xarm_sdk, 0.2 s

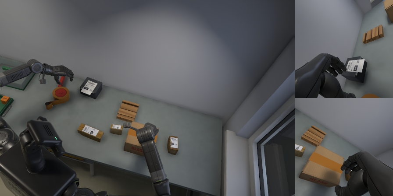R 488 -236 260, 0 0 -100, 99 17 0, 39, tips 15 18 125, 21 73 126, 4 71 125, -12 71 121, -28 71 109. L 547 395 189, 27 -9 -96, -77 58 -28, 58, tips 15 -4 125, 21 -76 125, 4 -77 125, -12 -77 122, -28 -80 110. Base. Camera -140 -444 1387, 59 24 -77, 54 -82 16
right.set_servo_cartesian([488.1, -235.9, 259.6, -179.7, 0.0, 99.9])
right.set_gripper_position(345)
right.move_thumb(14.8, 17.9, 124.6)
right.move_index(20.7, 73.0, 125.7)
right.move_middle(3.9, 70.7, 125.3)
right.move_ring(-12.4, 70.6, 121.3)
right.move_little(-27.6, 71.0, 109.4)
left.set_servo_cartesian([547.0, 395.5, 189.3, -163.9, 4.9, -125.4])
left.set_gripper_position(511)
left.move_thumb(15.2, -3.9, 124.8)
left.move_index(20.9, -76.3, 125.3)
left.move_middle(4.0, -76.9, 125.4)
left.move_ring(-12.4, -76.7, 121.8)
left.move_little(-27.6, -79.6, 109.7)
base.move(0.0, 0.0, 0.0)

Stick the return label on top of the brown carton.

right.set_servo_cartesian([488.6, -235.8, 259.5, -179.7, 0.0, 99.9])
right.set_gripper_position(265)
right.move_thumb(14.8, 22.9, 124.6)
right.move_index(20.7, 67.0, 125.7)
right.move_middle(3.9, 65.7, 125.3)
right.move_ring(-12.4, 66.6, 121.3)
right.move_little(-27.6, 66.0, 109.4)
left.set_servo_cartesian([556.3, 375.6, 191.5, -158.6, 5.8, -115.4])
left.set_gripper_position(404)
left.move_thumb(15.2, -13.9, 124.8)
left.move_index(20.9, -71.3, 125.3)
left.move_middle(4.0, -71.9, 125.4)
left.move_ring(-12.4, -72.7, 121.8)
left.move_little(-27.6, -76.6, 108.7)
base.move(0.0, -0.1, 0.0)
